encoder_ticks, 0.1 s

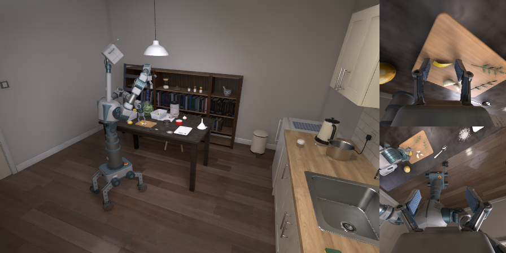R joints 161 17 -121 68 -33 109 -136, 437 -120 529, 0 0 -100, 0 -100 0, 96. L joints 113 34 -124 106 96 -62 118, 484 156 27, 0 -1 -100, 78 -63 0, 56. Torso joints 253. Base. Camera -766 -1959 1022, 65 64 -40, 71 -70 3
3883,2246,675,2827,1672,3284,497,96,3332,2434,635,3252,3143,1342,3387,56,253,0,0,2048

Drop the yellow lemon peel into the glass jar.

3882,2245,674,2826,1672,3284,496,96,3328,2434,632,3251,3139,1347,3388,56,253,0,0,2048
